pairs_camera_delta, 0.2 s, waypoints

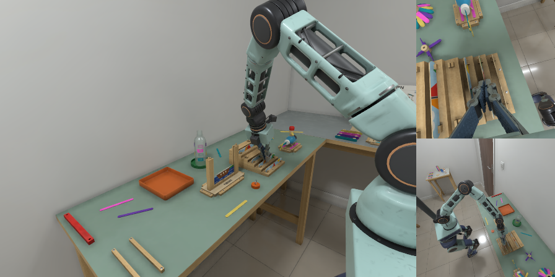R 257 83 974, 33 71 62, 74 21 -64, 1. Base. Camera 476, -4 -94 -35

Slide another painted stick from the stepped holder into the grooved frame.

position x=-1 y=-22 z=-8 grip=-1 | base forward=+0 left=+0 turn_left=+0.0
